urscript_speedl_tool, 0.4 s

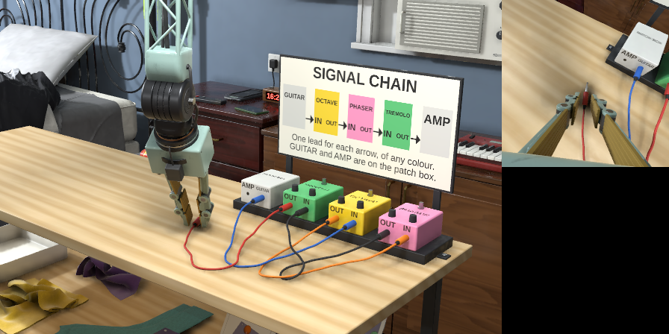R -118 611 1625, 12 88 45, 97 0 -25, 28. Camera 640, 0 29 96, 100 -1 0

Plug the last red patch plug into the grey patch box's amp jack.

speedl(in_tool([-0.001, 0.000, 0.001, 0.00, 0.00, 0.00]), a=5)
rq_move(254)
